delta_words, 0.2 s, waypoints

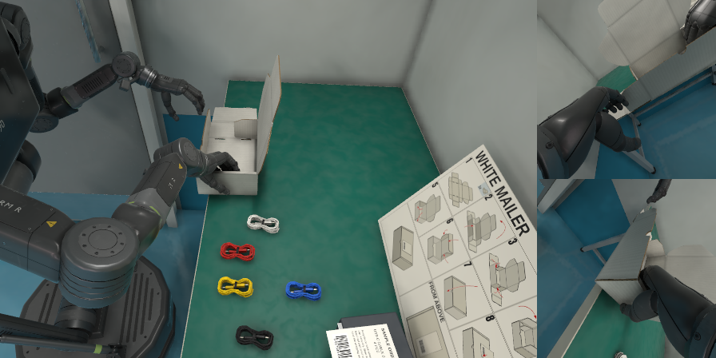R -87 706 656, 48 88 -7, 4 5 100, 10, tips 10 34 124, 20 58 124, 4 59 125, -13 60 121, -28 59 109. L -227 688 949, 37 92 -12, -93 37 2, 68, tips 15 -6 125, 21 -88 125, 4 -89 125, -12 -89 121, -28 -90 109. Base. Camera 1533, 3 71 70, 100 -4 0

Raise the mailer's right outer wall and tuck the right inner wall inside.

R right 3 up 2 away 5 cw 2 tipleft 15 open 15t502490500i500510501m500509500r500508500l501509500 L right 2 down 6 away 1 tipaway 0 close 1t501500500i500500500m500500500r500500500l500499500 B500500500
